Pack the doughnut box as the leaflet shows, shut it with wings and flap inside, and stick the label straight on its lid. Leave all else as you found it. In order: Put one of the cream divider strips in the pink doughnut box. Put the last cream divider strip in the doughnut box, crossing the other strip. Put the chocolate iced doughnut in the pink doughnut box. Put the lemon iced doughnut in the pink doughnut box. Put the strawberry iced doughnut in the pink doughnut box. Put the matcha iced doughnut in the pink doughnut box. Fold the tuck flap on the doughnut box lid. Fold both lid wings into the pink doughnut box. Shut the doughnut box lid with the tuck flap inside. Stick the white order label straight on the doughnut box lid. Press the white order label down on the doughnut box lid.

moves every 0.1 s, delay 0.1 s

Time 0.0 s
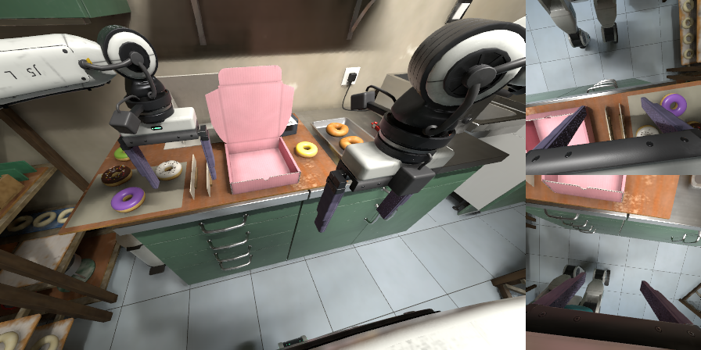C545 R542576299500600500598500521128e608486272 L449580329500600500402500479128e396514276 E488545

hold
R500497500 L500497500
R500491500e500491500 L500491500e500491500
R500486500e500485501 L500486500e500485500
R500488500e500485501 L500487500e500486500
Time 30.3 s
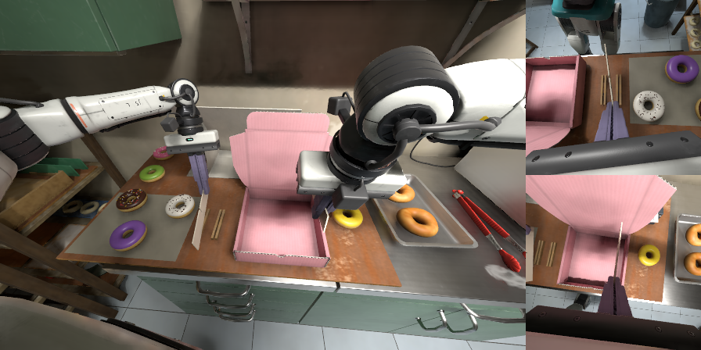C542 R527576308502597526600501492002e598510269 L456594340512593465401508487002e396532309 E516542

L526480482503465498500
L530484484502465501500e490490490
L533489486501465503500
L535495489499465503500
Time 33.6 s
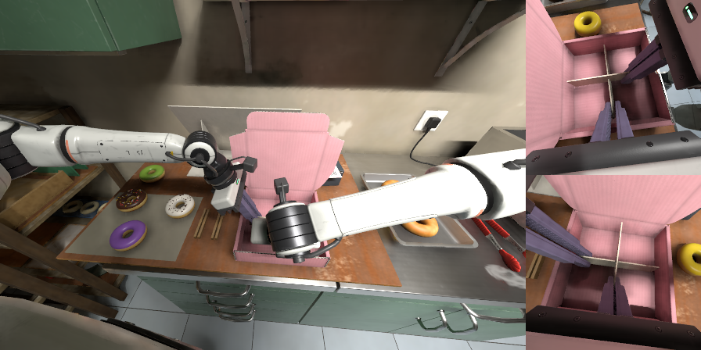C542 R510613316504590544600500492002e578527284 L494610326541591497492500400011e395535308 E516542

hold
R500500500500500500514
R500500500500500500508
hold
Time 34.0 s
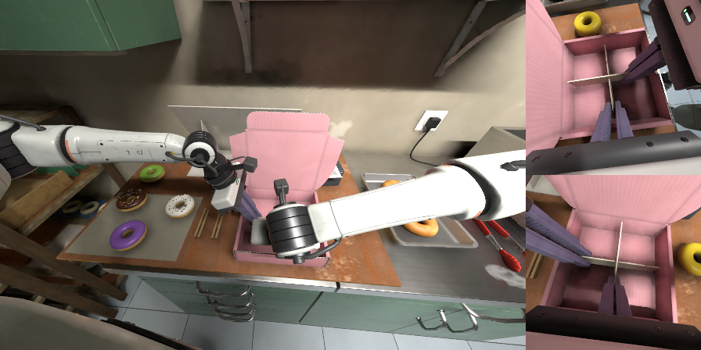C542 R510614316504589544600500492002e578527284 L494610326541591497492500400011e395535308 E516542

hold
hold
hold
hold
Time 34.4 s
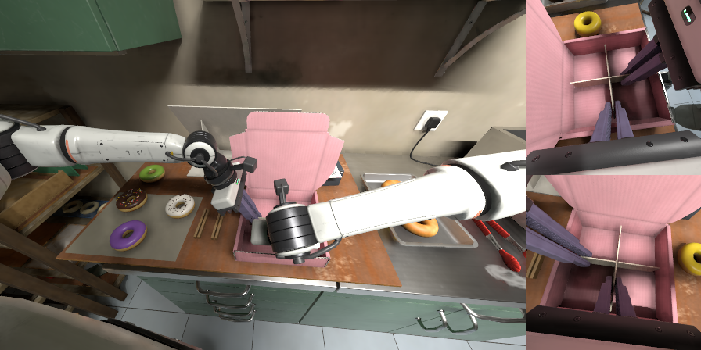C542 R510614316504589544600500492010e578527284 L494610326541591497492500400011e395535308 E516542

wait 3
R500498500500500500540 L500499500500500500540
R500495500500500500540 L500496500500500500540
R500486500500500500540 L500488500500500500540
R501477500500500500540 L499480500500500500540
R502469500499500500540 L494472499502501501540
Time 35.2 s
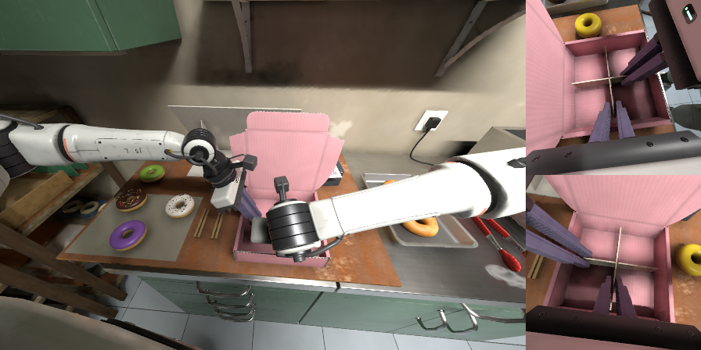C542 R510612315504590544600500492011e578526283 L494608326541591497492500400014e395534308 E516542

R506465501497500501540 L488469499503502501540
R516468504493500502540 L476471501505504503540
R528474507489499502540 L464477502508507505524
R539482512489499503540 L455482504508509506500
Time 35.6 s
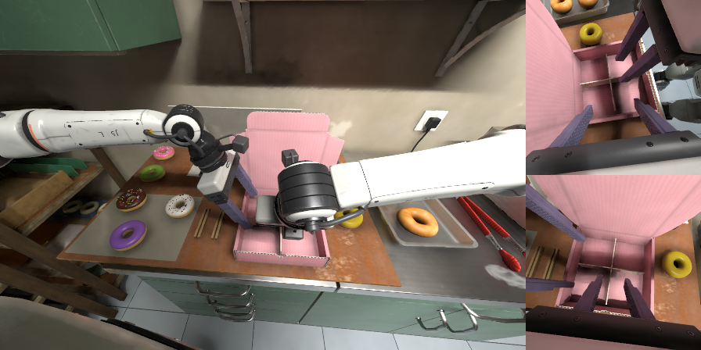C542 R512598316503591542600501492050e585518279 L490596326540592500490504401096e390530304 E516542

R547489515490499503539 L449487506507510506500e473497472
R551494516491499503500 L447492509506510507500
R552498517493499503500 L446496510504510507500
R552503518493499501500 L445498512503510507500
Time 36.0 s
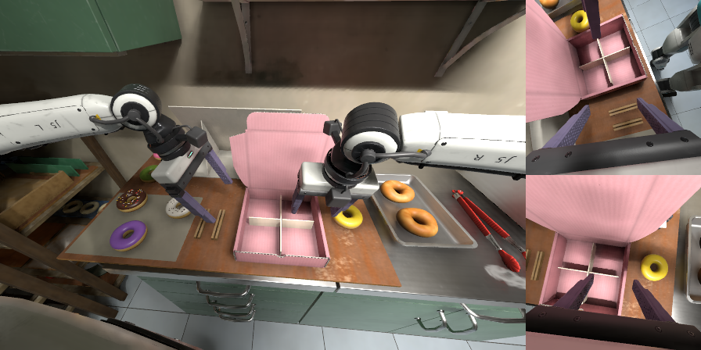C542 R533591322497597525600505493095e601519270 L467589329532595506474515405110e378529292 E516542

R551506518492500500500 L445500513502509507500
R546513517490500499500 L446502514501509507500
R540519515489500497500 L446504514501510507500
R527519510490500496500 L446506514501510507500
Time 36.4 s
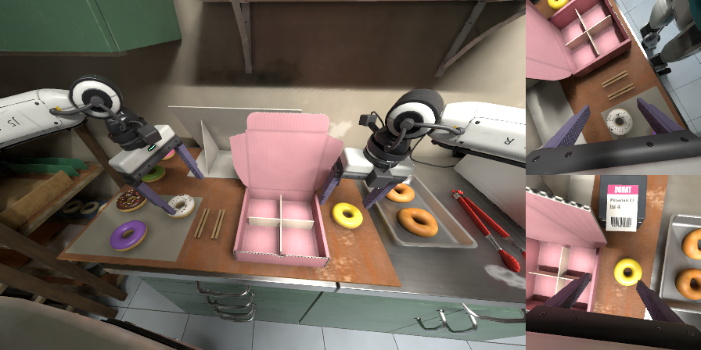C542 R555594330495599512600506493110e608524265 L443588334524597506459516410110e370532282 E516542

R514513506493501496500e488502511 L446507514500510507500
R506508503496501497500e491498507 L447509514500510507500
R503503502e496499503 L447511515500510508500
L448512514500510508500
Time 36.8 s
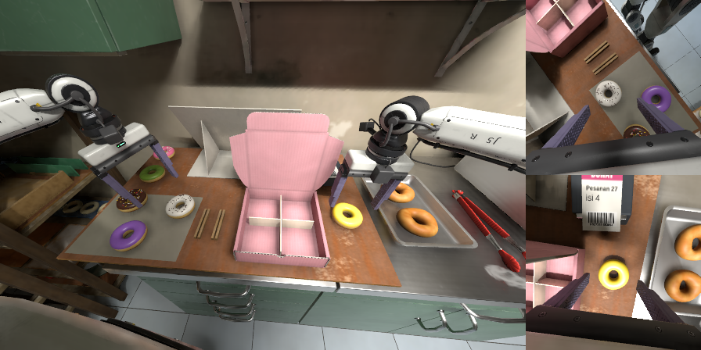C542 R563600333499600501600501493110e604526269 L423591340517599504446512417110e368534276 E516542

R500500500 L449513514499511507500
L451514513499511507500
L457515511500510507500
L469512508500508506500
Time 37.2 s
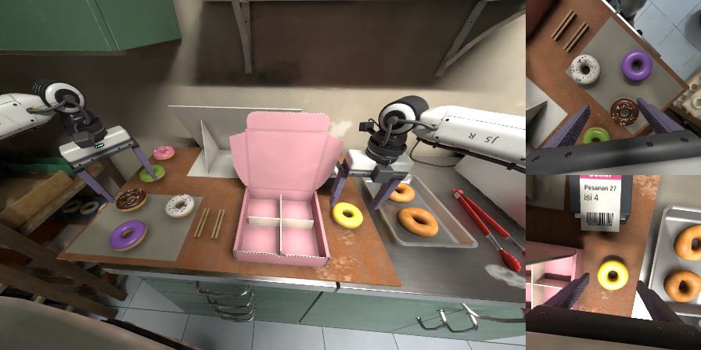C542 R563600333500600500600500492110e603526269 L400596346507600500432505427110e367535276 E516542

L481508505500505504500
L490504503
L495502501501501501500
hold
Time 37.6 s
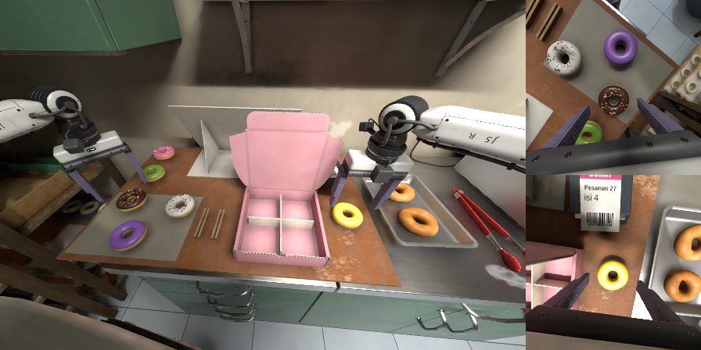C542 R563600333500600501600500492110e603526269 L388600349501600500425500434110e368535276 E516542

hold
hold
L501504500
L501508500
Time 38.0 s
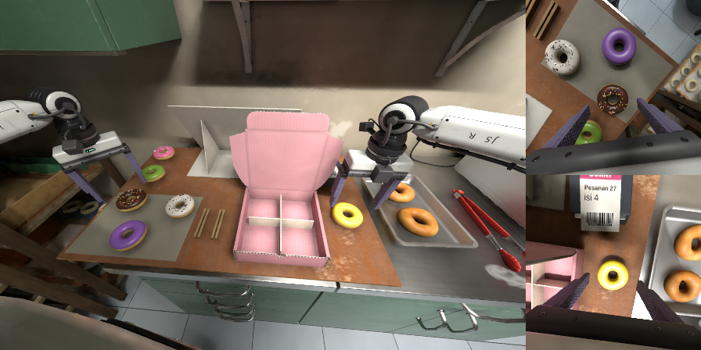C542 R563600333500600501600500492110e603526269 L387600349500600500424501435110e367535276 E516542

L501515500500500501500
L501520501
L501522500
L500521500e501499502
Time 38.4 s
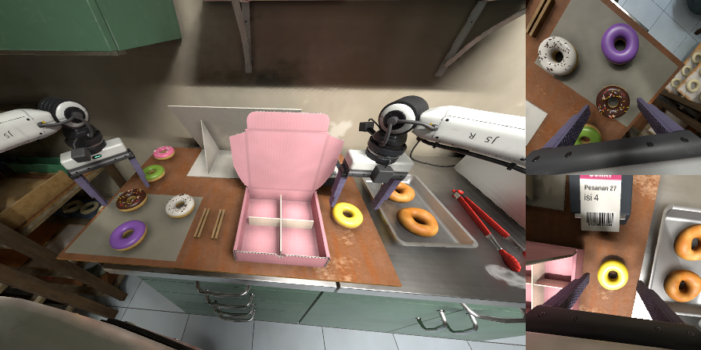C542 R563600333500600501600500492110e603526269 L388606349499600500424500435110e368536276 E516542

L500516500
L500510500500500500500
R500501500
L500501500
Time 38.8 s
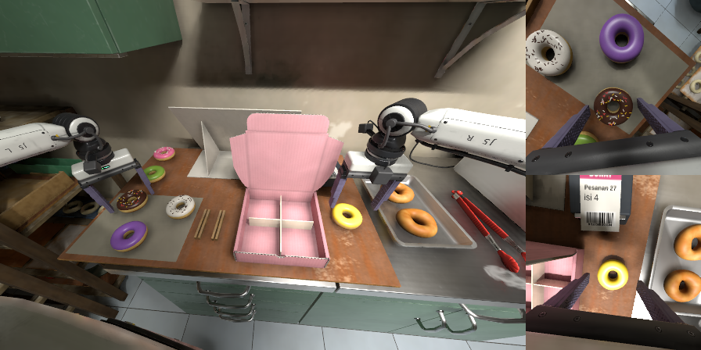C542 R563601333500600501600500492110e604526269 L388615349499600500424500435110e368537277 E516542

hold
hold
L500500500500500500476
hold
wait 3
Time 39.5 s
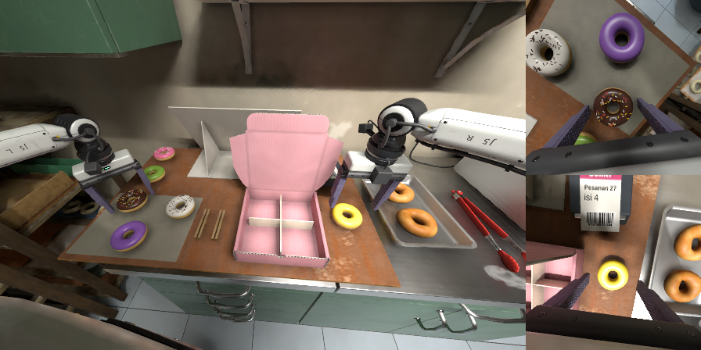C542 R563601333500600501600500492110e603526269 L388615349499600500424500435110e368537277 E516542

hold
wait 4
L500499500
L500498500
L500492500
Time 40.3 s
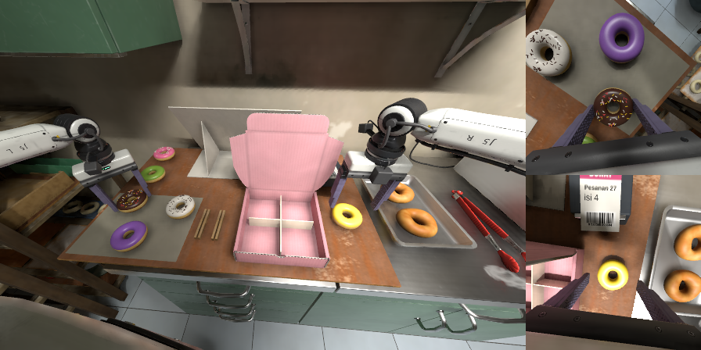C542 R563601333500600501600500492110e604526269 L388615349499600500424500435088e368537277 E516542

L501484500
L507477499
L517473498501500500500
L530473496
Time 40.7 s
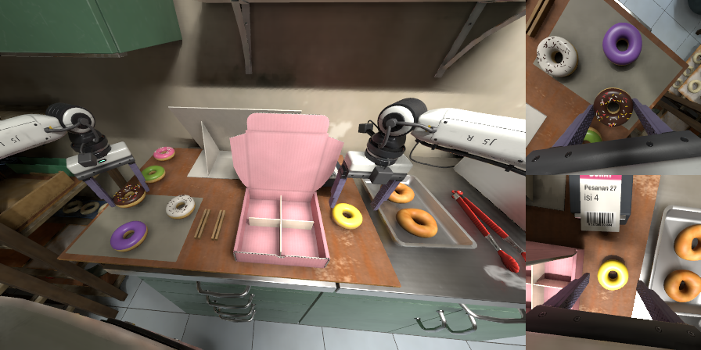C542 R563601333500600501600500492110e604526269 L390607348499600500424500435088e368536277 E516542

L541476494502500500500
L548480493502501500500
Re499500500 L551482491502501500500e506493512
L552483489502502500500e509490515
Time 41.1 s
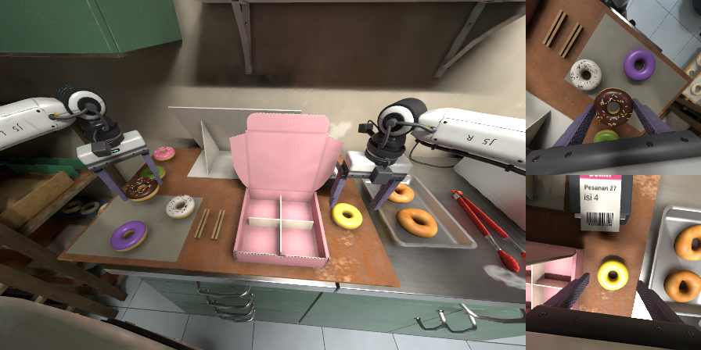C542 R563601333500600500600500492110e604526269 L408597346499600504424502435088e369535279 E516542

L552484489502502500500
L552486488501502500500
L552487488502502500500
L552489489
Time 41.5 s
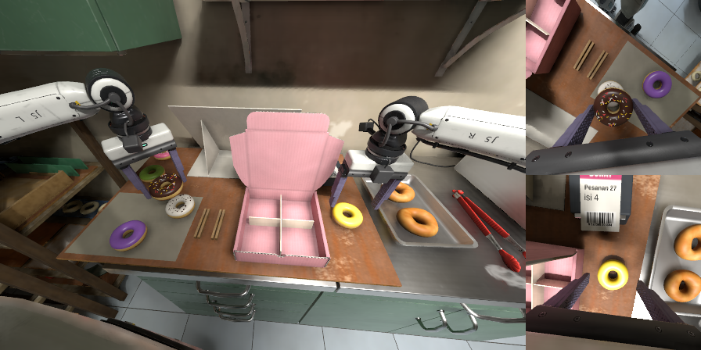C542 R563600333500600500600500492110e603525269 L428590341498600507422503437088e374530287 E516542

L553490490502501499500
L554493490502502500500e528486528
L554495491502502500500e534485529
L554497492502501499500e537488528
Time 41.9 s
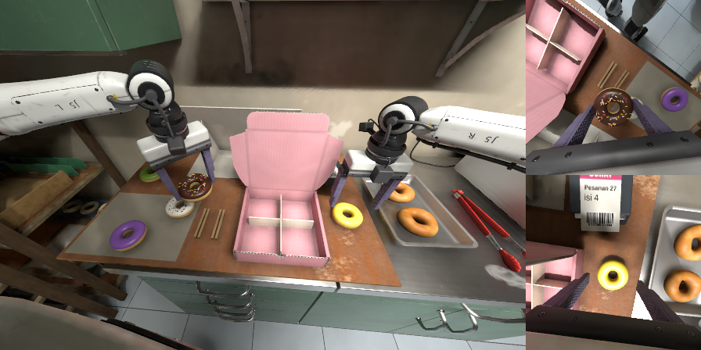C542 R563600333500600501600500492110e603525269 L452586336498599510421504439088e385525299 E516542

L555500494502500499500e540491527
L554505497502500499500e543494525
L553511500502499498500e544498522
L550516503502498498500
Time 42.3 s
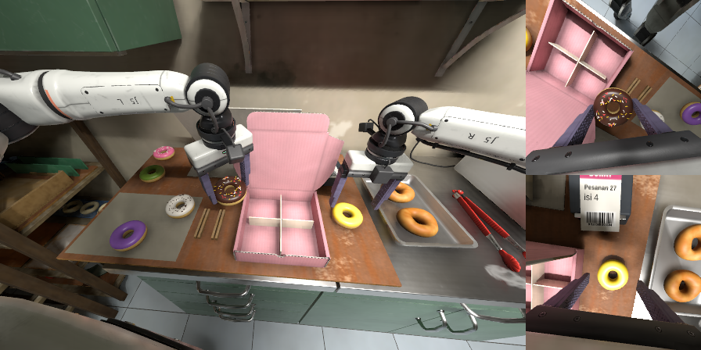C542 R563600333500600501600500492110e603526269 L478587334498599514421507439088e403520311 E516542

L545521507502497497500
L534521509502497497500
L521516508501498497500
L511509505
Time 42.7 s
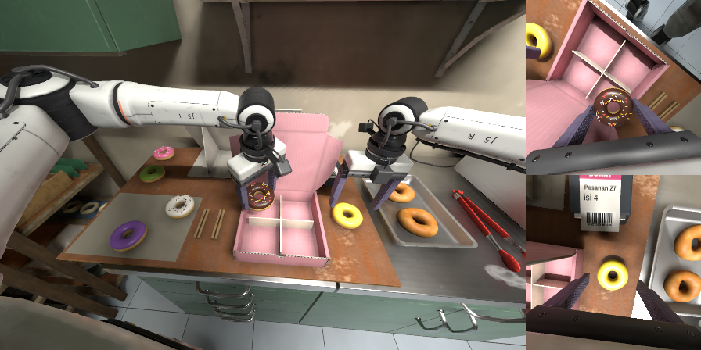C542 R563601333500600501600500492110e603526269 L496595336500599516424510436088e420523318 E516542

L505505503
hold
hold
hold
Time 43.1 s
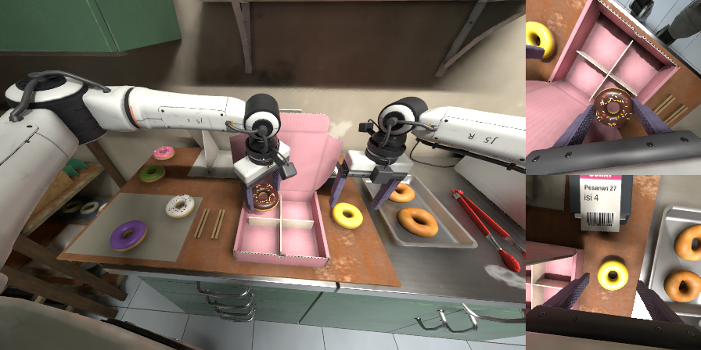C542 R563601333500600501600500492110e603526269 L498597337501599516424511436088e423525319 E516542

R500504500 L501502501
R500509500 L501506501501500500500
R499515500499500500500 L501513502
R499520500 L501518503
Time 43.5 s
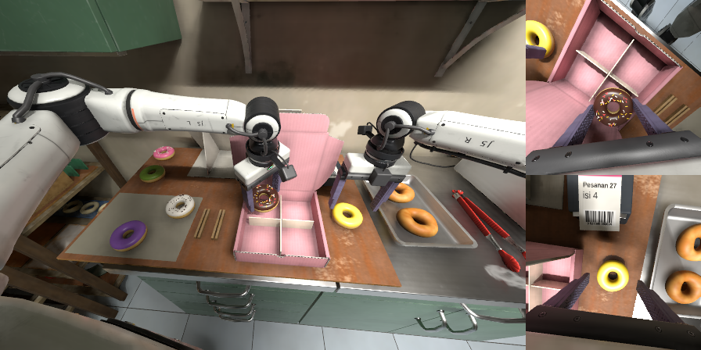C542 R563603333500600500600500492110e603527269 L498599338501599517424512436088e423525319 E516542

R500522500 L500521504
R500522500 L500521504
R500516500 L501518503
R500510500 L500514503
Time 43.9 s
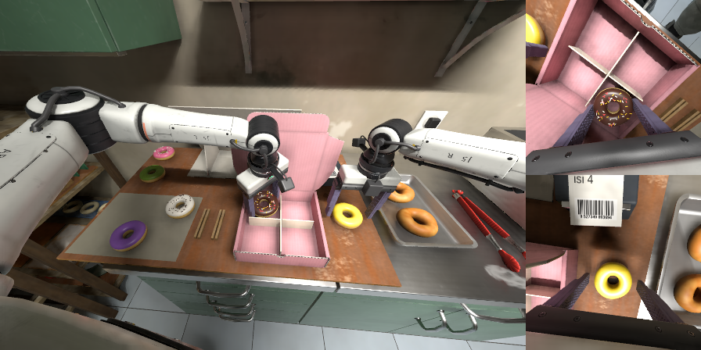C542 R563612333500600500600500492110e603531271 L499607339501599517424512436088e424530320 E516542

R500504500 L500510502
L500506501
hold
R500500500
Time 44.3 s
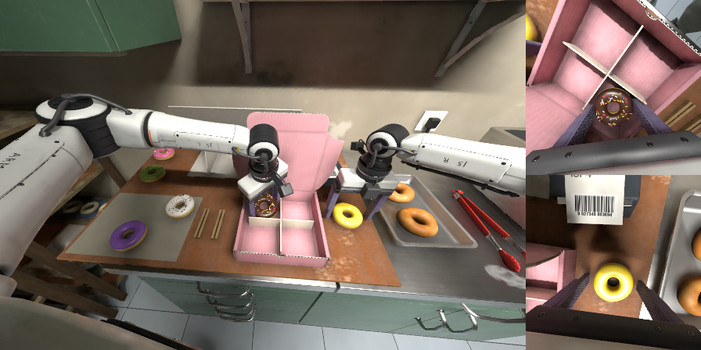C542 R563614333500600500600500492110e603532271 L499612340501599517424512436088e424532320 E516542

hold
hold
R500500500500500500476 L500500500500500500506
hold
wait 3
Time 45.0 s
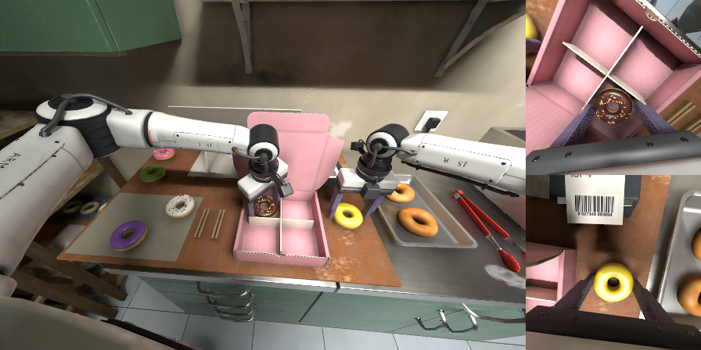C542 R563614333500600500600500492088e603532271 L499612340501599517424512436094e424532320 E516542

hold
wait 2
L500499500
L500495499
L500487497
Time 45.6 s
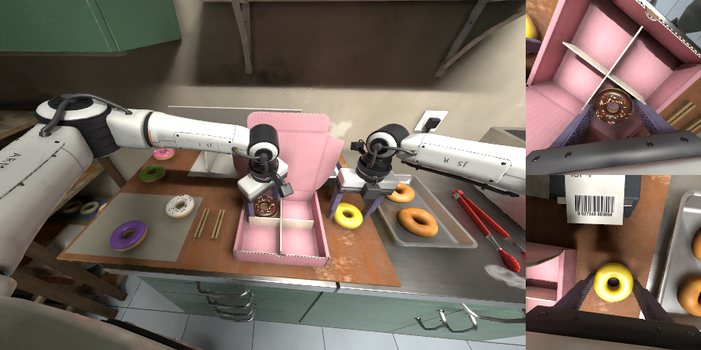C542 R563614333500600500600500492088e603532271 L499612340501599517424512436094e424532320 E516542

R500499500 L499477496
R500493500 L494470494500501501500
R500484500 L485469492500502502500e488481495
R498475497502503500500 L473474491499505504500e478481492
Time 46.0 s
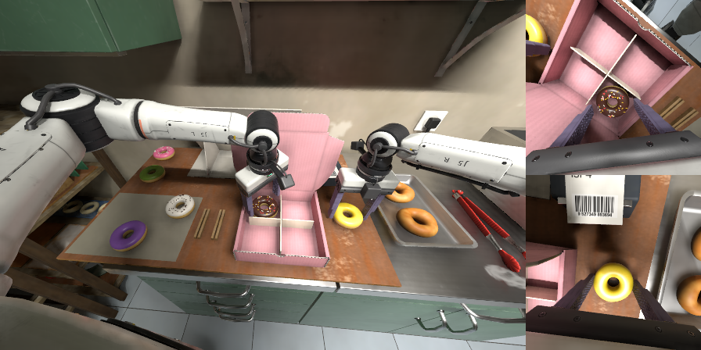C542 R563613333500600500600500492088e603532271 L498603338501599517424512436094e423528319 E516542

R493467493504507500500 L459481491499507506500e469487489
R485465487504512500500 L449486494500508507500
R475467482503517500500 L445489499501509507500
R465473479502519500500 L444492506502508507500
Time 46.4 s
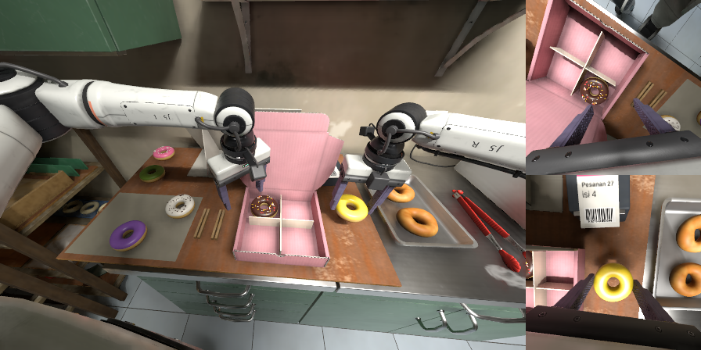C542 R560600330500600505598501482088e605525267 L481593335495598517417506444094e410522314 E516542

R458480478499519500500 L444495513503506506500
R454488478497520500500 L446497519505505505500
R451495479496521500500 L448499525506505504500
R454504479496521501500 L450500529507504503500
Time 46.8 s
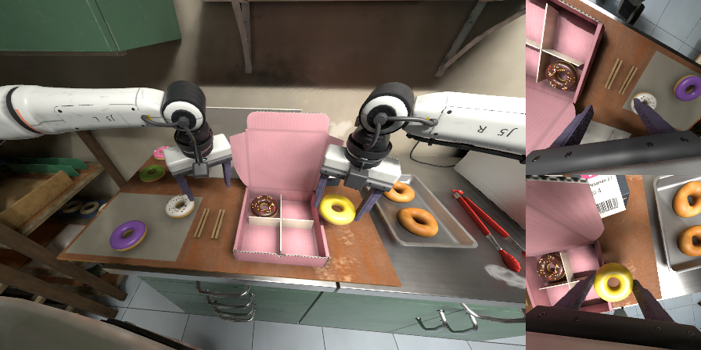C542 R542591320502600505589500454088e600518271 L457591340490597523412502453094e391524304 E516542

R460513480497522501500 L452501532507502502500e472508474
R471517484498519502500 L454503535508502502500e477507476
R484515490499513502500 L456503538509501502500
R493510495500507502500 L459504540509501502500
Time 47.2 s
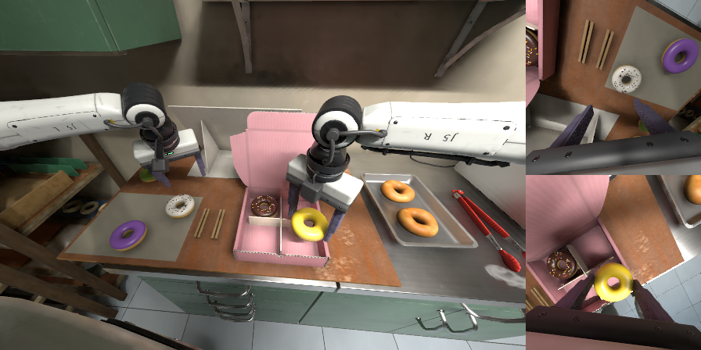C542 R526594313502600500572498431088e590518277 L438591352489594532409504458094e379528293 E516542

R497505498500503501500 L461505542508500502500
R499502499 L462506543508500502500
R500501500500501500500 L463507545509500502500
L464508546508499502500
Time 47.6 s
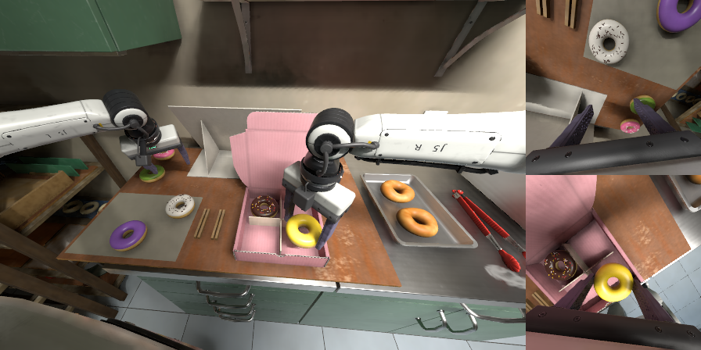C542 R523598311501600500565499424088e589519278 L418594372487588545409507460094e375531288 E516542

L465508546508499502500
L467508547507499503500e510500513
L468508547506499504500e514500518
L470507547506498505500e518501521
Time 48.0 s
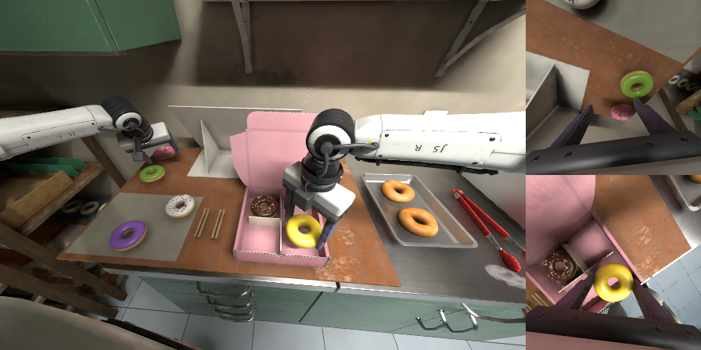C542 R523598311501600500565499424088e589520278 L404597389484584553409508459094e377532291 E516542

L471509544505498506500
L477507537503498506500
L486505525502499504500
L493502515502499503500
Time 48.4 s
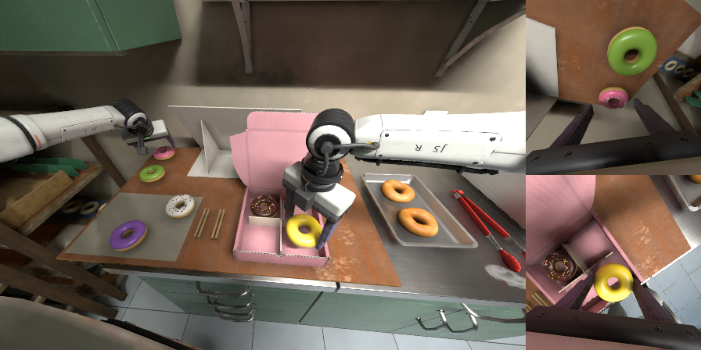C542 R523598311501600500565499424088e589519277 L389601410475578557410502457094e386534301 E516542

L497501507
L500500504
hold
hold
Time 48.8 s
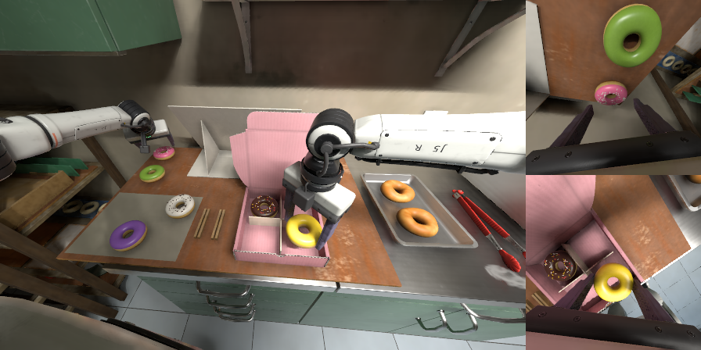C542 R523598311501600500565499424088e589519278 L387602414472577558410500457094e389534304 E516542

hold
R499503500 L501503501500500500516
R499506500 L501507502
R500512500500500501500 L500513504
R500518500e501506501 L499518505
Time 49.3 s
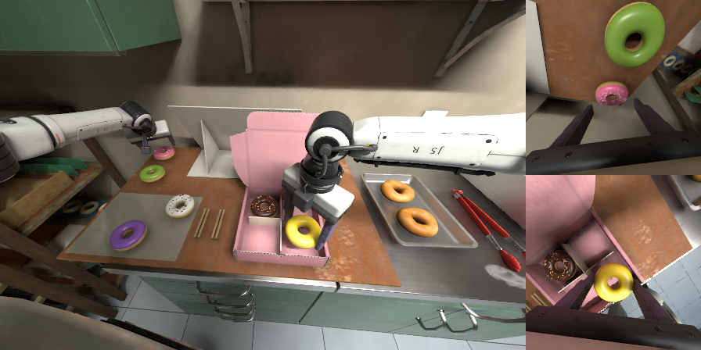C542 R523599311501600500565499424088e589520278 L387602415472576558410500457094e390535304 E516542

R500521500 L499519506
R499520500 L498519506
R499518500 L499515504
R500515500 L499509503
